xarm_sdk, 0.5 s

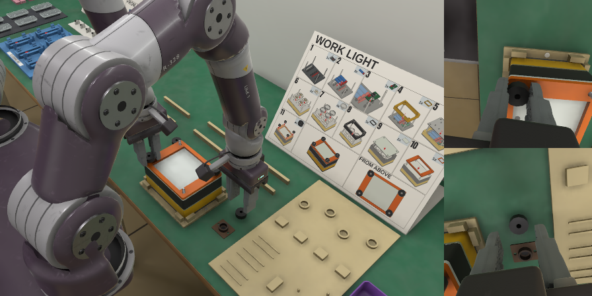R 410 -133 856, 1 1 -100, 2 -100 -1, 38. L 315 72 898, 0 -1 -100, 100 -8 0, 23. Base. Camera -6 -555 1543, 48 56 -67, 76 -65 0
right.set_servo_cartesian([410.2, -133.3, 856.0, -179.5, -0.4, 1.3])
right.set_gripper_position(345)
left.set_servo_cartesian([314.8, 71.7, 897.7, 179.8, 0.4, 85.3])
left.set_gripper_position(212)
base.move(0.0, 0.0, 0.0)

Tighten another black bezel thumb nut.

right.set_servo_cartesian([409.8, -133.4, 856.2, -179.5, -0.4, 1.3])
left.set_servo_cartesian([314.3, 71.4, 897.0, 179.8, -0.3, 15.7])
left.set_gripper_position(124)
base.move(0.1, -0.1, 0.0)
